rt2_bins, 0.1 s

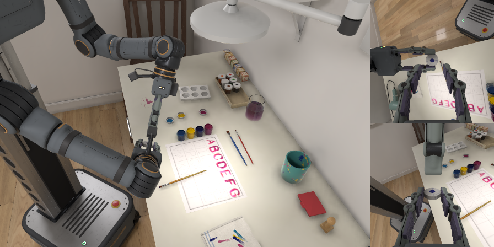R 442 75 177, -49 72 -49, 87 42 -25, 35. L 435 120 227, 2 -55 -83, -49 72 -49, 48. Camera 813 -366 838, -34 62 -71, 88 48 0

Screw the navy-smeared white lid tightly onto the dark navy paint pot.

0 128 128 128 128 128 128 208 128 124 122 128 128 128 140
